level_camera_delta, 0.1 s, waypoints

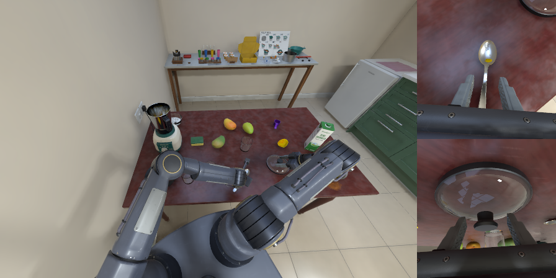R 467 785 492, -52 74 42, -62 0 -78, 65. L 198 759 370, 32 85 42, 80 0 -61, 40. Base. Head -26 49. Camera 1579, 0 75 66, 100 0 0

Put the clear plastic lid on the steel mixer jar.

R500500500500500500460 L500500500500500500500 B499500500 E501500
